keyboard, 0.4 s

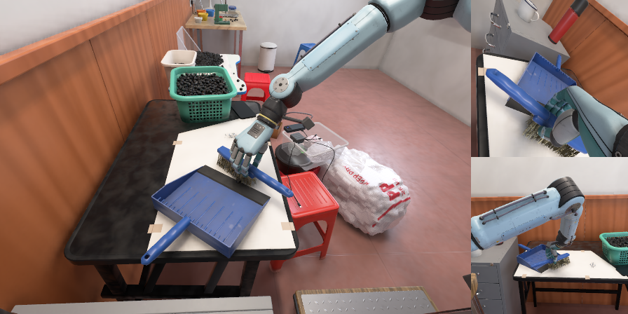R 57 439 476, -9 100 -1, -70 -7 -71, 30, tips 16 21 124, 22 67 126, 4 67 125, -12 67 122, -27 63 109. Camera 497, 3 64 77, 100 -4 0

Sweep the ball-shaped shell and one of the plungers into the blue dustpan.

> a22 r4 s28 q6 x15
